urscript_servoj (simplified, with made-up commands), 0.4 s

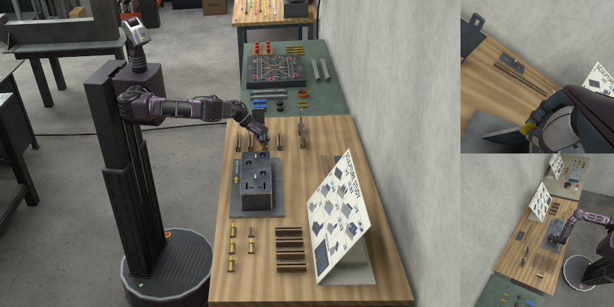R joints 89 -2 -117 89 43 -79 116, 528 96 134, 16 -4 -99, 97 -16 16, 0, tips 12 33 104, 20 45 106, 5 45 105, -8 34 51, -17 32 46. Torso joints 772. Base. Camera 882 -1595 1246, -24 80 -56, 97 24 -7
servoj([1.5528, -0.0316, -2.0498, 1.5486, 0.7494, -1.3744, 2.0304])
rq_move(255)
set_thumb([0.012, 0.033, 0.104])
set_index([0.020, 0.045, 0.106])
set_middle([0.005, 0.045, 0.105])
set_ring([-0.008, 0.034, 0.051])
set_little([-0.017, 0.032, 0.046])
set_torso([0.772])
set_base([0.000, 0.000, 0.0000])

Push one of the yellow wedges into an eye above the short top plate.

servoj([1.5449, -0.0174, -2.0595, 1.5386, 0.7374, -1.3505, 2.0245])
set_thumb([0.020, 0.073, 0.075])
set_index([0.014, 0.022, 0.092])
set_middle([0.004, 0.026, 0.091])
set_little([-0.016, 0.032, 0.046])
set_base([0.000, 0.000, 0.0001])
